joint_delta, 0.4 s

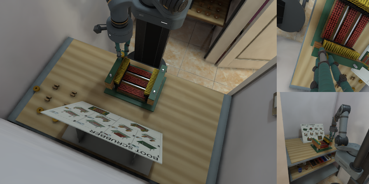R joints -52 79 15 114 -16 59 163, 433 -19 148, 0 0 -100, 43 90 0, 27. Torso joints 758. Base. Camera 887 208 838, -40 -11 -91, -37 93 5

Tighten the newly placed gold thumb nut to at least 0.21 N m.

R500500502499500502508494 B500500500
